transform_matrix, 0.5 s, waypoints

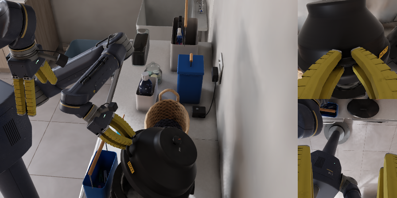R 446 0 689, 0 0 -100, 39 -92 0, 110. L 606 186 426, 75 24 -61, 35 -93 8, 15. Camera 1090 -393 1282, -43 62 -66, 83 55 -2
right matrix: 0.921 0.390 0.000 0.446 0.390 -0.921 0.000 0.000 0.000 0.000 -1.000 0.689; gripper: 0.110
left matrix: 0.553 0.355 0.754 0.606 0.277 -0.932 0.235 0.186 0.786 0.079 -0.613 0.426; gripper: 0.015

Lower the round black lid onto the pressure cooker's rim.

right matrix: 0.921 0.389 0.000 0.447 0.389 -0.921 0.000 0.000 0.000 0.000 -1.000 0.689
left matrix: 0.528 0.351 0.773 0.562 0.270 -0.933 0.240 0.162 0.806 0.082 -0.587 0.348; gripper: 0.013
